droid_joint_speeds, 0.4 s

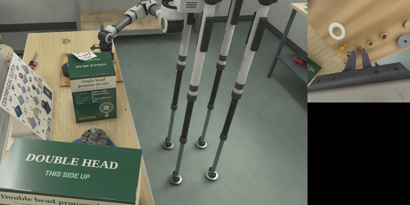R joints 81 84 -110 125 -106 78 58, 591 -117 49, -1 0 -100, -21 -98 0, 18. Torso joints 678. Base. Camera 556 1378 1035, -14 -76 -64, -99 13 6

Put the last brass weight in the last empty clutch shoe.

[0.00, -0.01, -0.02, -0.01, -0.02, -0.01, 0.00, 1.00, 0.000, 0.000, 0.000, 0.000]
